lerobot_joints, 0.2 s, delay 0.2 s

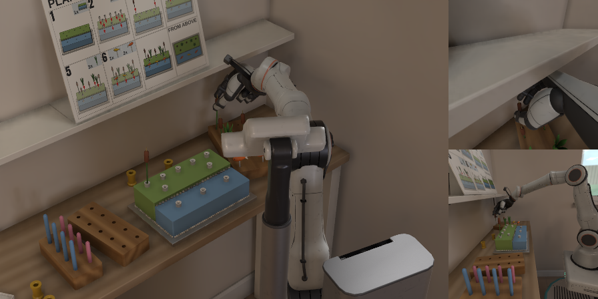R joints 19 11 93 24 32 2, 767 -123 137, 42 45 -79, 77 -63 4, 28, tips 22 41 177, 34 91 178, 9 91 178, -14 57 94, -30 55 84. Torso joints 301. Base. Camera -924 670 1292, 74 -35 -58, -43 -90 0
{"j1.pos": 19.1, "j2.pos": 11.2, "j3.pos": 93.4, "j4.pos": 24.0, "j5.pos": 31.6, "j6.pos": 2.3, "grip.pos": 21, "thumb_x.pos": 21.8, "thumb_y.pos": 41.4, "thumb_z.pos": 176.8, "index_x.pos": 33.7, "index_y.pos": 91.1, "index_z.pos": 178.4, "middle_x.pos": 8.7, "middle_y.pos": 91.2, "middle_z.pos": 177.7, "ring_x.pos": -14.1, "ring_y.pos": 57.3, "ring_z.pos": 93.7, "little_x.pos": -30.3, "little_y.pos": 55.5, "little_z.pos": 84.1, "t1.pos": 301.4, "forward.pos": 0.0, "left.pos": 0.0, "turn_left.pos": 0.0}

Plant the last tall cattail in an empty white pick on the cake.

{"j1.pos": 18.5, "j2.pos": 11.9, "j3.pos": 94.1, "j4.pos": 24.9, "j5.pos": 29.9, "j6.pos": 2.5, "grip.pos": 21, "thumb_x.pos": 21.8, "thumb_y.pos": 41.3, "thumb_z.pos": 176.8, "index_x.pos": 33.7, "index_y.pos": 91.2, "index_z.pos": 178.4, "middle_x.pos": 8.7, "middle_y.pos": 91.2, "middle_z.pos": 177.6, "ring_x.pos": -14.3, "ring_y.pos": 57.8, "ring_z.pos": 93.8, "little_x.pos": -29.9, "little_y.pos": 55.5, "little_z.pos": 84.3, "t1.pos": 301.5, "forward.pos": 0.1, "left.pos": -0.1, "turn_left.pos": 0.0}
